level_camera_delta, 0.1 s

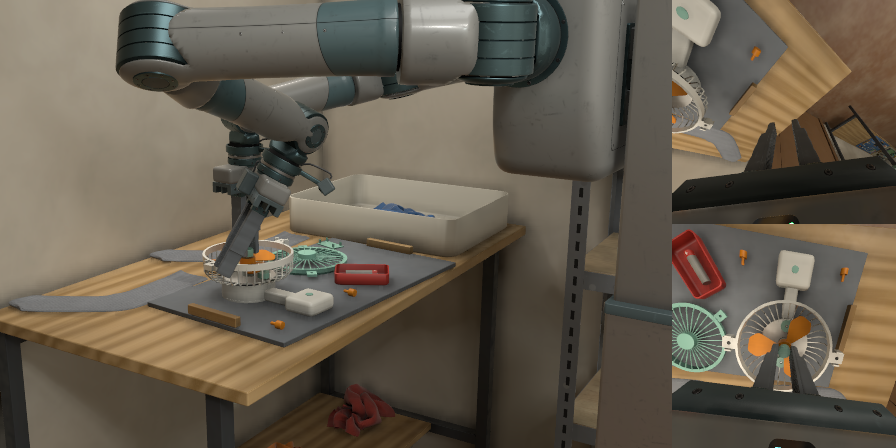R -170 466 1625, 0 100 0, -59 0 -80, 21. L -183 427 1386, -49 86 -12, 23 -1 -97, 29. Base. Camera 569, 0 25 97, 100 0 0

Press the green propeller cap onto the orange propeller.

R500503500500500500479 L500500500
